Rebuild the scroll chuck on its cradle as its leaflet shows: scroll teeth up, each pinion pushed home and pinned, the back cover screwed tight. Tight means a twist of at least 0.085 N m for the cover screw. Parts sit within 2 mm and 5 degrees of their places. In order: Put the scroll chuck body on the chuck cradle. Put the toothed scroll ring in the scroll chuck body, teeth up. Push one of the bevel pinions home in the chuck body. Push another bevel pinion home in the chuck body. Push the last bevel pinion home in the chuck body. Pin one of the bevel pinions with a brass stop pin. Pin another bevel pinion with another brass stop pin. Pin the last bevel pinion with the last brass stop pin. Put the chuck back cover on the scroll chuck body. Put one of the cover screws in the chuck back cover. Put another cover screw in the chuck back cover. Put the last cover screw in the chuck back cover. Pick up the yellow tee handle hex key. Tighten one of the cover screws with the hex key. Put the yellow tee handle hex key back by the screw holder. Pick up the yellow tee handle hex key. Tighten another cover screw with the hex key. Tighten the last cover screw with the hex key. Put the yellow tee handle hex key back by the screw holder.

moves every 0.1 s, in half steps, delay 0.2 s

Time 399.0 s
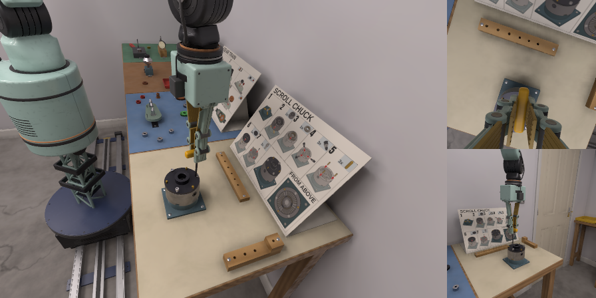C538 R490592360501600499552499415014e418427409

hold
R500502500500520500500
R500502500500542500500
R500502500500552500500
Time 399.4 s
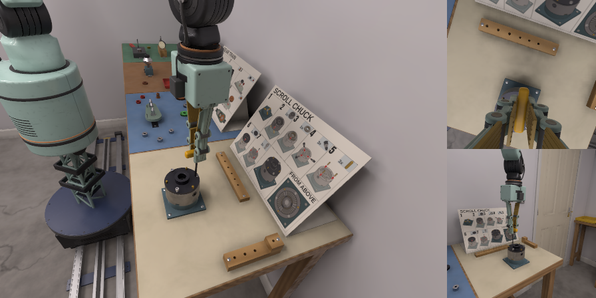C538 R490592360500600500552500415014e418427408

R500502500500550500500
R500502500500532500500
hold
hold
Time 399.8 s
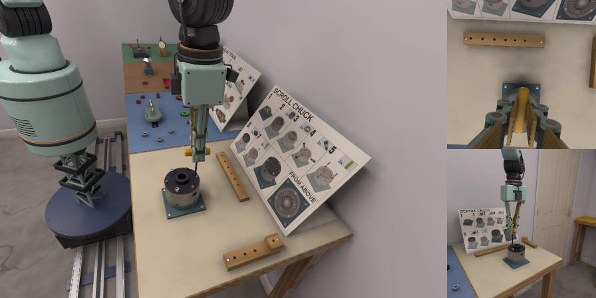C538 R490592360500600500522500402014e418427408

hold
R500502500500520500500
R500502500500542500500
R500502500500552500500
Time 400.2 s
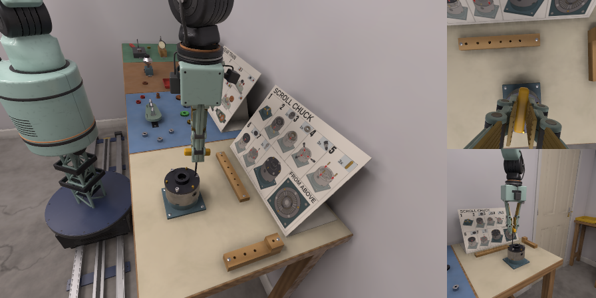C538 R490592360500600500517500401014e418427408

R500502500500550500500
R502502501500532500500
hold
hold
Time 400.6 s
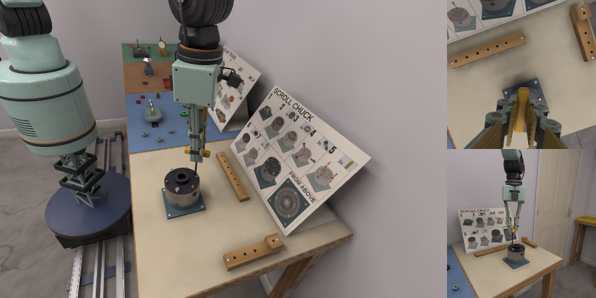C538 R490592360500600500484500401014e418427408

R500502500
R500502500501502498500
R500502500500512500500
R500502500500522500500
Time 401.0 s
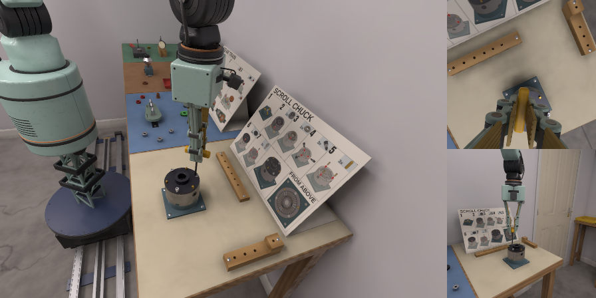C538 R490592360500600500479499402014e418427409

R500502500500526500500
R500502500500526500500
R500502500500516500500
R500502500500506500500
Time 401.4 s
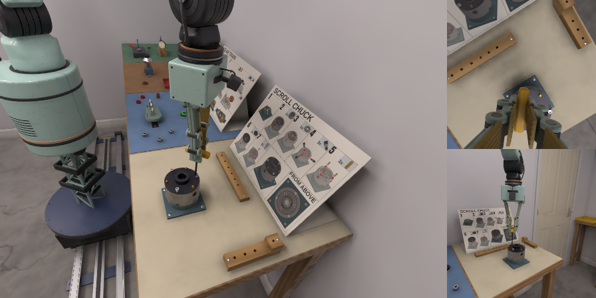C538 R490592360500600500466500406014e418427409

hold
hold
R500502500500482500500
R500500500500468500500
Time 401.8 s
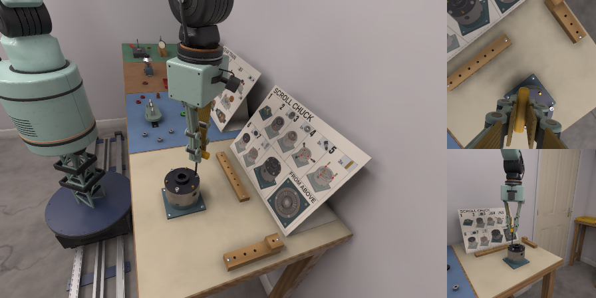C538 R490592360500600499458500409014e418427409

R500494500
R500490500500490500500
R500490500500468500500
R500496500502436501500
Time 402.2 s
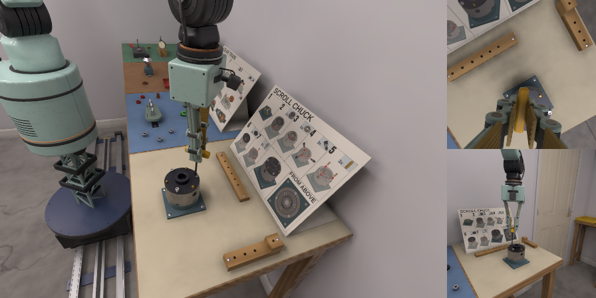C538 R490592360500600500471500404014e418427409

R500500500502420501500
R501500498500418500500
R500500500500418500500
R500500500500416500500
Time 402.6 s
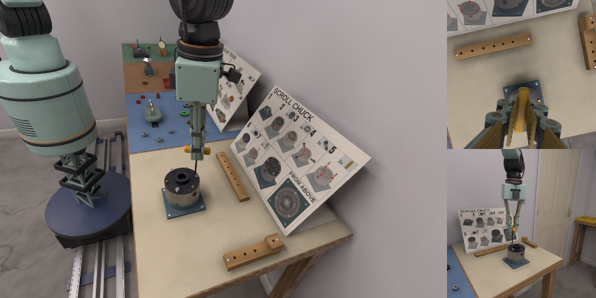C538 R490591360500600500508500400014e417426409

R500500500500416500500
R500500500500418500500
R500500500500418500500
R500500500500416500500
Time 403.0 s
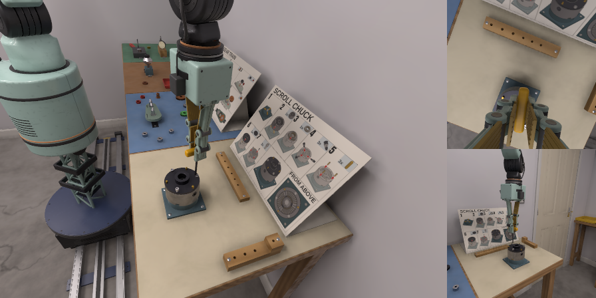C538 R490591360500600500563500423014e417426409

R500500500500416500500
R500500500500418500500
R500500500500418500500
R500500500500416500500
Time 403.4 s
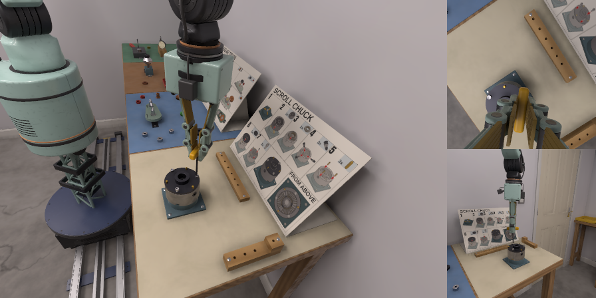C538 R490591360500600500596500472014e417426409

R500500500500416500500
R500500500500416500500
R500500500500418500500
R500500500500416500500
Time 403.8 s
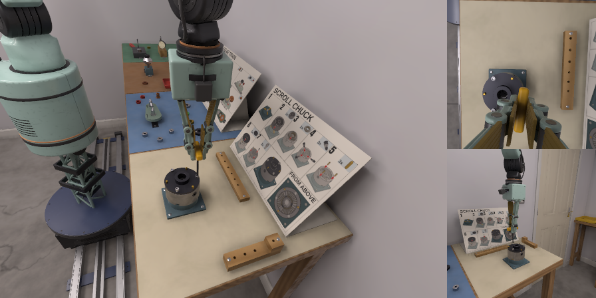C538 R490591360500600500595500531014e417426409

R500500500499416502500
R500500500499416502500
R500502500500428500500
R500508500500458500500
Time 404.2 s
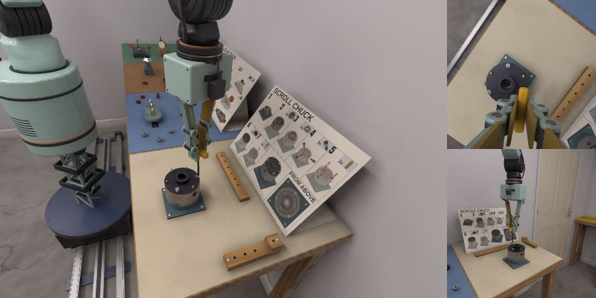C538 R490591360500600500560500580014e417426409

R500512500
R500508500500506500500
R500502500500518500500
R500502500500536500500
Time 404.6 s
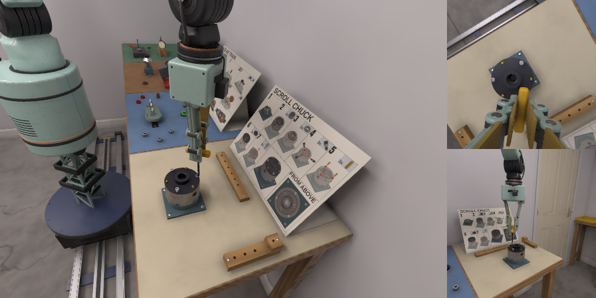C538 R490592360500600500530500595014e418427408

R500502500500550500500
R499502502500556500500
R500502500500552500500
R500502500500532500500
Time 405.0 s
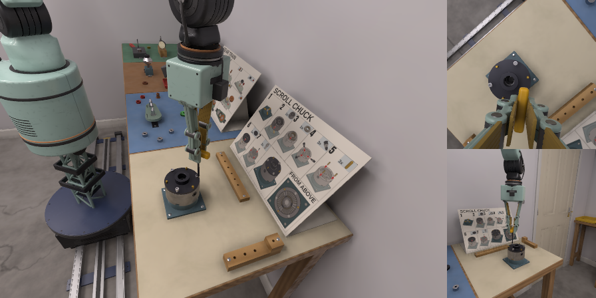C538 R490592360500600500551500586014e418427408

hold
hold
R500502500500520500500
R500502500500542500500
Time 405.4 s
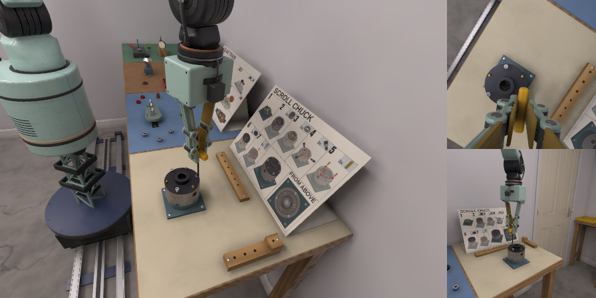C538 R490592360500600500570500571014e418427408

R500502500500554500500
R500502500500550500500
R500502500500532500500
hold
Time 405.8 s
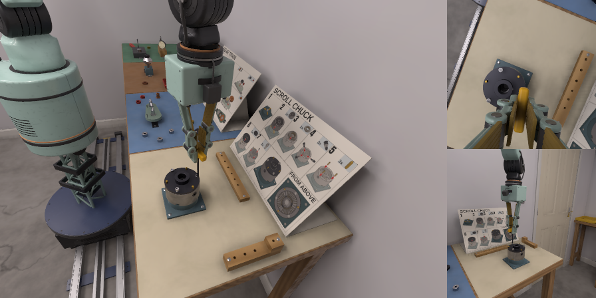C538 R490592360500600500585500553014e418427408

hold
hold
R500502500500522500500
R500502500500542500500
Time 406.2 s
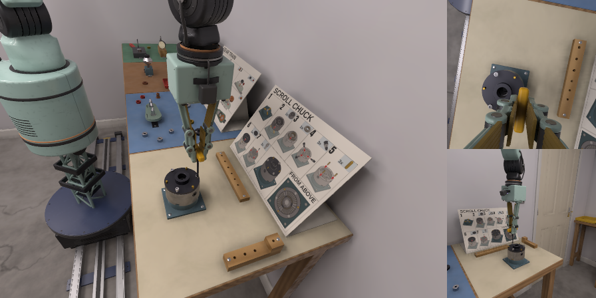C538 R490592360500600500592500540014e418427408

R500502500500552500500
R500502500500550500500
R500502500500532500500
R500502500500512500500
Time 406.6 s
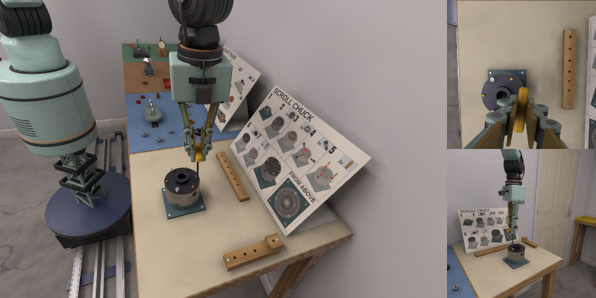C538 R490592360500600500598500518014e418427408

R500502500500502500500
hold
R500502500500504500500
R500502500500522500500
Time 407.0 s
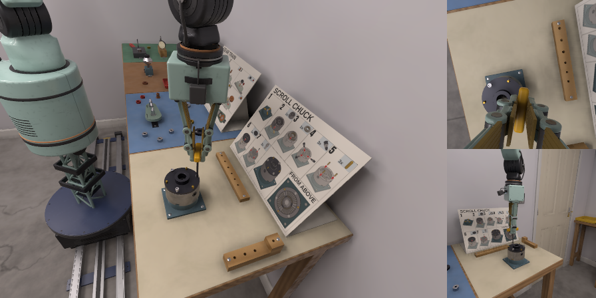C538 R490592360500600500600500503014e418427408

R500502500500540500500
R500502500500550500500
R500502500500550500500
R499502502500532500500
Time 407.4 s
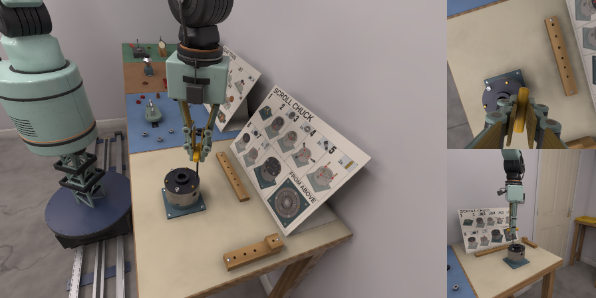C538 R490592360500600500599500488014e418427408

hold
hold
R500502500
R500502500502504501500
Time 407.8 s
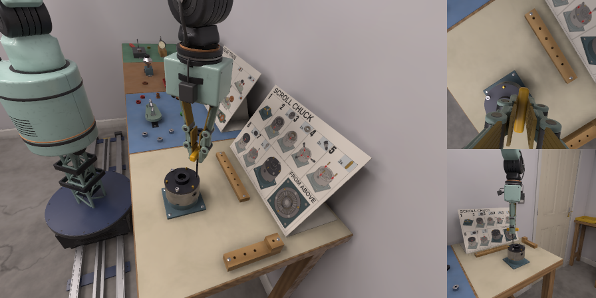C538 R490592360501600499594499466014e418427409

R500502500502522501500
R500502500500542500500
R500502500500552500500
R500502500500550500500
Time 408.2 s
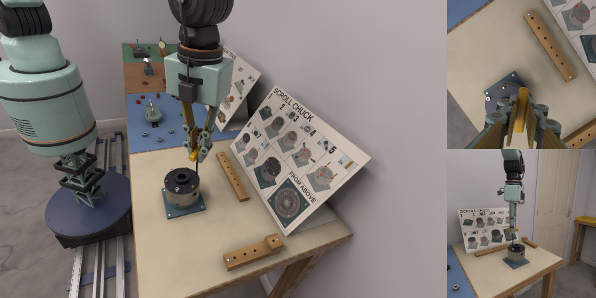C538 R490592360500600500592500460014e418427408

R500502500500532500500
hold
hold
hold
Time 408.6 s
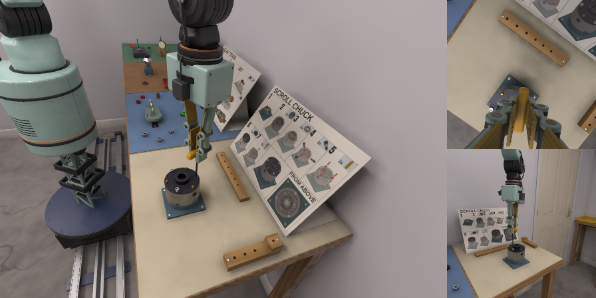C538 R490592360500600500574500433014e418427408

R500502500500520500500
R500502500500542500500
R500502500500552500500
R500502500500550500500
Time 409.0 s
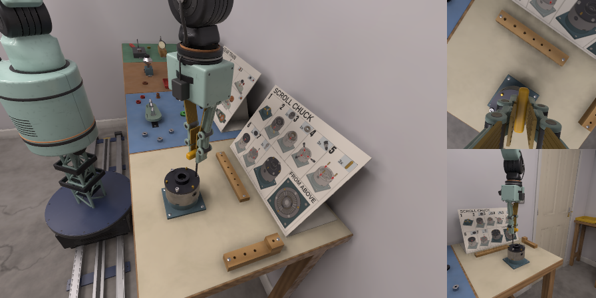C538 R490592360500600500570500429014e418427408

R500502500500532500500
hold
hold
hold
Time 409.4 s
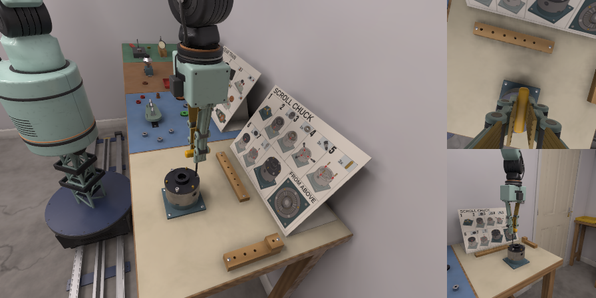C538 R490592360500600499544499410014e418427409

R500502500502520501500
R500502500502542501500
R500502500500552500500
R500502500500550500500
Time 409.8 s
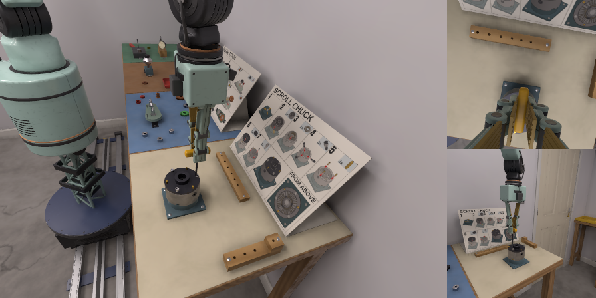C538 R490592360500600500534500406014e418427408

R500502500500532500500
R500502500500512500500
hold
hold
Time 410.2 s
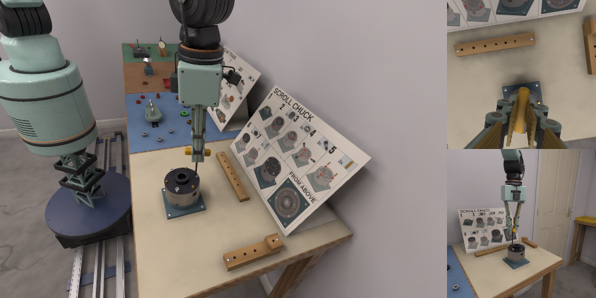C538 R490592360500600500506500400014e418427408

R500502500500520500500
R500502500500542500500
R500502500500552500500
R500502500500550500500
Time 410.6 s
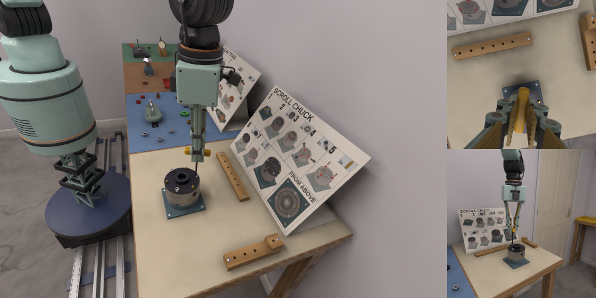C538 R490592360500600500497500400014e418427409

R500502500500532500500
hold
hold
hold
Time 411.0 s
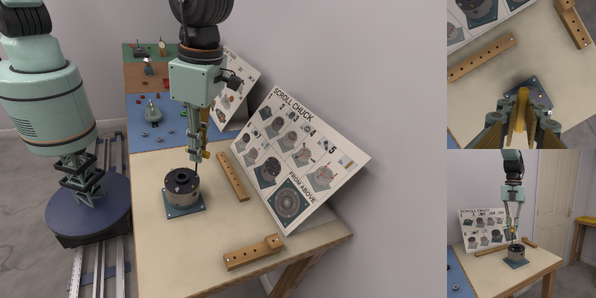C538 R490592360500600499468499405014e418427409

R500502500500482500500
R500500500500468500500
R500494500
R500490500502490501500
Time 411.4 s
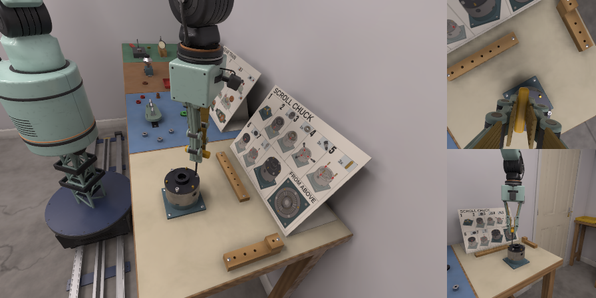C538 R490592360500600499475499403014e418427409

R500490500502468501500
R500496500500434500500
R500500500500416500500
R500500500500414500500
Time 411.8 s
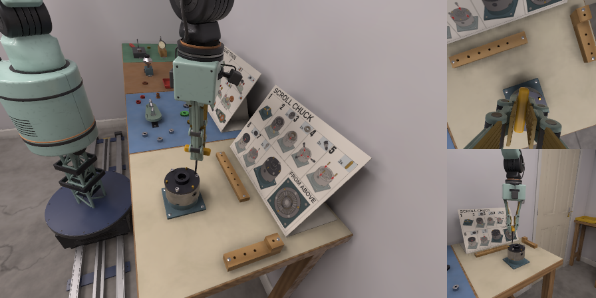C538 R490591360500600500496500400014e418426409

R501500498500416500500
R500500500500416500500
R500500500500416500500
R500500500500414500500
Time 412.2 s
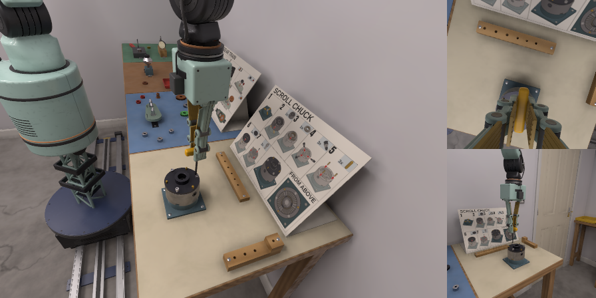C538 R490591360500600500555500416014e418426409

R500500500502414501500
R500500500502414501500
R500500500500416500500
R500500500500416500500
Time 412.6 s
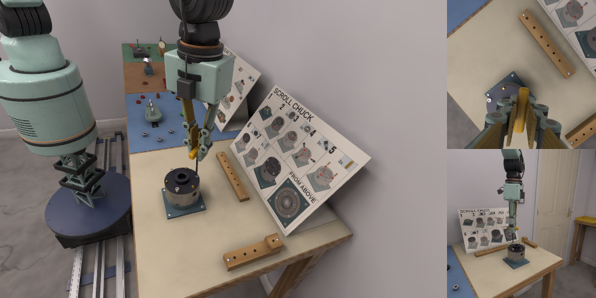C538 R490591360500600500593500464014e418426409

R499498502500414500500
R500500500500414500500
R500500500500414500500
R500500500500416500500
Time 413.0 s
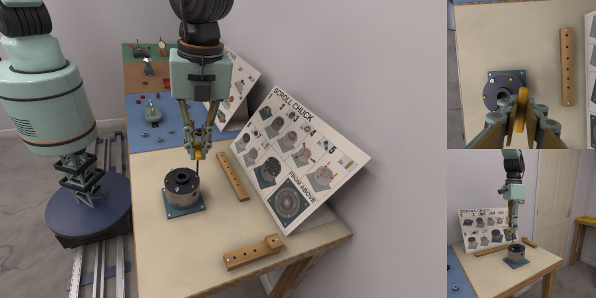C538 R490591360500600500597500525014e418426409

R500500500500414500500
R500500500500414500500
R500500500500414500500
R500500500500414500500
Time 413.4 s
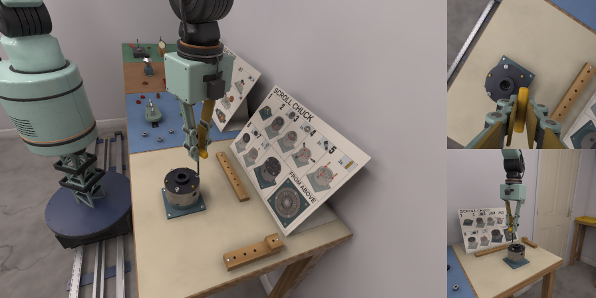C538 R490591360500600500565500576014e417426409

R500500500500414500500
R500500500500416500500
R500500500500416500500
R500500500500414500500
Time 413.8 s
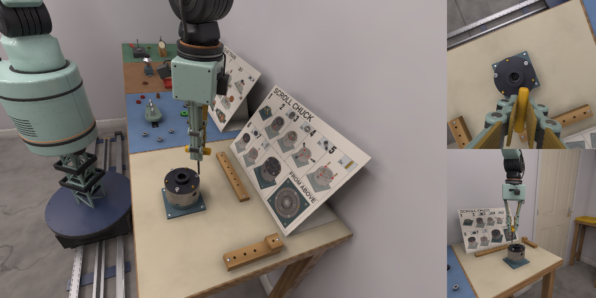C538 R490591360500600500508500600014e417426409

R500500500500414500500
R500500500500414500500
R500498500500416500500
R500498500500416500500
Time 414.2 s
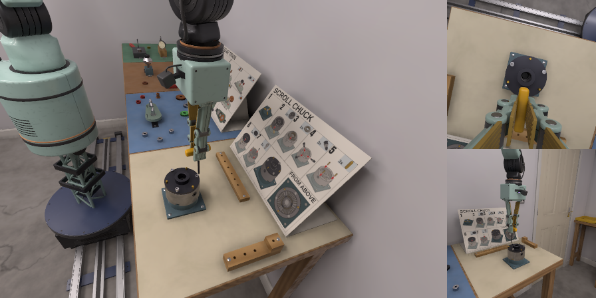C538 R490591360500600500449500586014e417426409

R500500500500414500500
R500502500500414500500
R500500500500414500500
R500500500500414500500
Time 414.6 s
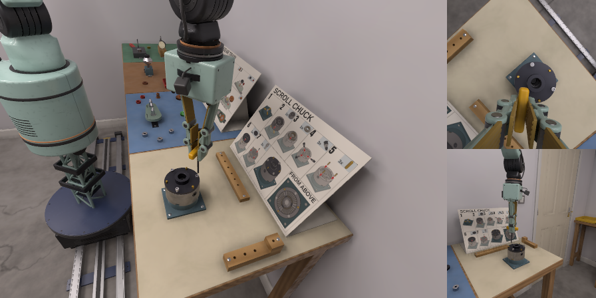C538 R490591360500600500408500540014e417426409

R501498498500414500500
R501502498500426500500
R500508500500456500500
R500514500
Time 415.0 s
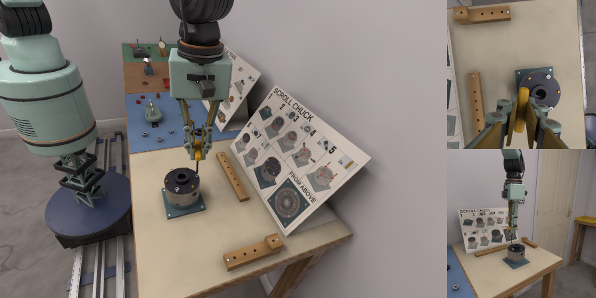C538 R490591360500600500402500480014e418426409

R500510500500506500500
R500502500500518500500
R500502500500536500500
R500502500500550500500
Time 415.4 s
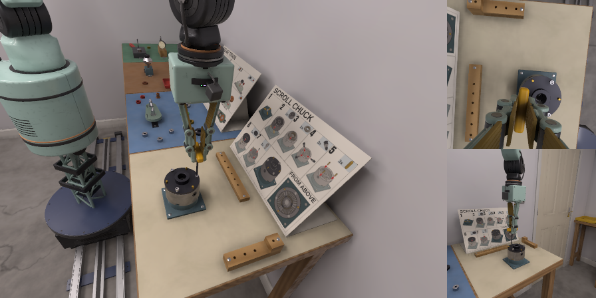C538 R490592360500600500404500471014e418427408

R500502500500558500500
R500502500500552500500
R500502500500532500500
hold
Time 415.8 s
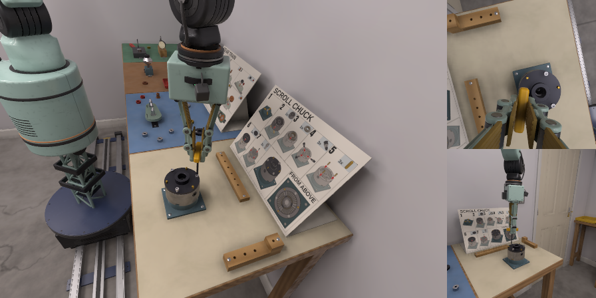C538 R490592360500600500400500506014e418427408

hold
R500502500500520500500
R500502500500542500500
R500502500498554499500
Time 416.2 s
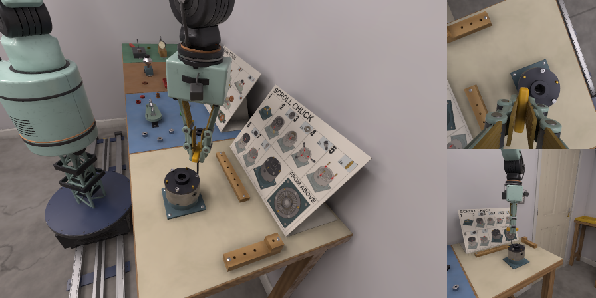C538 R490592360500600500401500516014e418427408

R500502500498550499500
R500502500500532500500
hold
hold
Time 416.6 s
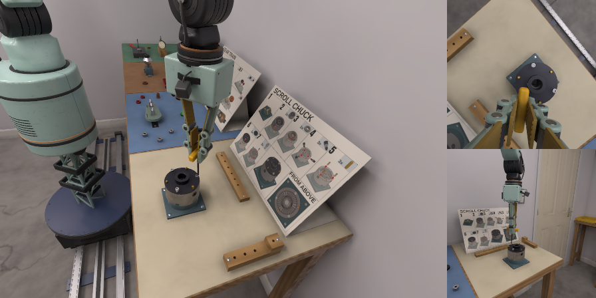C538 R490592360500600499413500549014e418427408

hold
R499502502500522500500
R499502502500542500500
R500502500500552500500
